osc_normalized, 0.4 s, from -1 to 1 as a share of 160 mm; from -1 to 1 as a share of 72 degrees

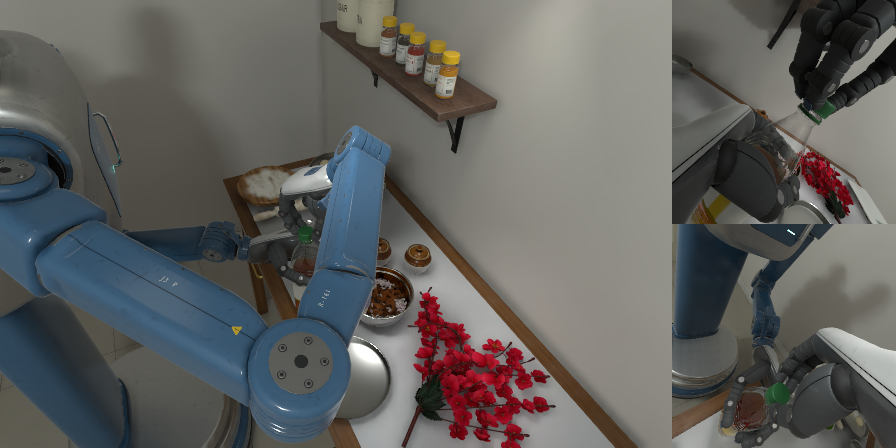R 538 -174 281, 1 2 -100, -52 85 1, 27, tips 20 44 176, 33 93 178, 8 90 178, -14 60 80, -31 59 72. L 547 -216 151, 35 -90 -27, -93 -35 -3, 27, tips 25 -45 171, 30 -99 175, 6 -87 175, -17 -99 172, -40 -119 156. Camera 297 -862 958, 31 67 -67, 91 -41 0

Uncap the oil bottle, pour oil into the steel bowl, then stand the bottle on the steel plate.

[0.005, 0.000, 0.006, 0.002, -0.002, 0.656, 0.82, 0.000, 0.000, 0.000, 0.000, 0.000, 0.000, 0.000, 0.000, 0.000, 0.000, 0.000, 0.000, 0.000, 0.000, 0.000, 0.000, 0.000, 0.000, 0.000, 0.000, 0.000, 0.82, 0.000, 0.000, 0.000, 0.000, 0.000, 0.000, 0.000, 0.000, 0.000, 0.000, 0.000, 0.000, 0.000, 0.000, 0.000]
